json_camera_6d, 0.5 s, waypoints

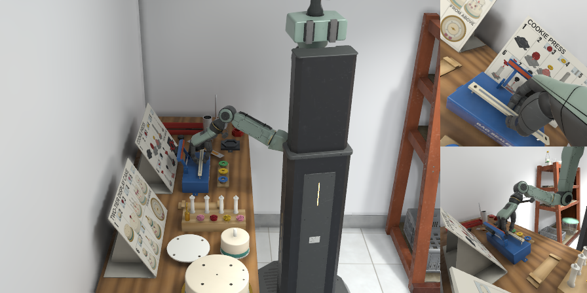R -89 64 2594, 0 87 49, -100 0 0, 11, tips 20 41 148, 30 72 149, 8 72 149, -13 51 67. Base. Camera 1388, 0 -88 -48
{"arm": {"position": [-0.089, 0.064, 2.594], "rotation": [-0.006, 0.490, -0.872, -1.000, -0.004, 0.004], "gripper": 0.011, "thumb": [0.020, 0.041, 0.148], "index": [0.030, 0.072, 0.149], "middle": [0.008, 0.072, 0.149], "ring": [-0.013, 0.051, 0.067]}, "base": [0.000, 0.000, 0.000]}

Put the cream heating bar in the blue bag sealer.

{"arm": {"position": [-0.090, 0.068, 2.596], "rotation": [-0.006, 0.490, -0.872, -1.000, -0.005, 0.004], "gripper": 0.000, "thumb": [0.021, 0.051, 0.145], "index": [0.029, 0.067, 0.148], "middle": [0.007, 0.067, 0.148], "ring": [-0.013, 0.051, 0.067]}, "base": [0.000, 0.000, 0.000]}
